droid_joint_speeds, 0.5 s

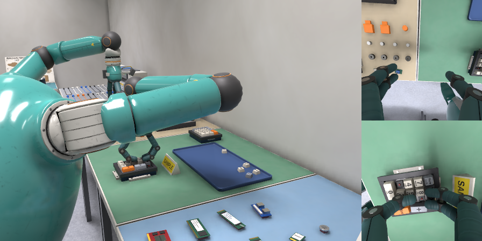R joints 118 56 -75 131 97 -87 131, 361 -72 35, 0 0 -100, 87 -50 0, 14, tips 0 -19 130, 12 14 131, -12 12 129. L joints 130 75 -73 108 -69 99 -49, 473 186 171, 1 0 -100, -41 -91 0, 97, tips 0 58 145, 12 -57 146, -12 -57 147. Torso joints 342. Base. Camera -238 -799 417, 71 65 -26, 67 -74 -3

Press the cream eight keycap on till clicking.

[0.06, -0.04, -0.02, 0.02, -0.05, -0.06, 0.07, 0.86, 0.000, 0.000, 0.000, 0.000, 0.002, 0.000, 0.000, 0.003, 0.001, 0.00, 0.00, 0.00, 0.00, 0.00, 0.00, 0.00, 0.22, 0.000, 0.000, 0.000, 0.000, 0.000, 0.000, 0.000, 0.000, 0.000, 0.000, 0.000, 0.000, 0.000]
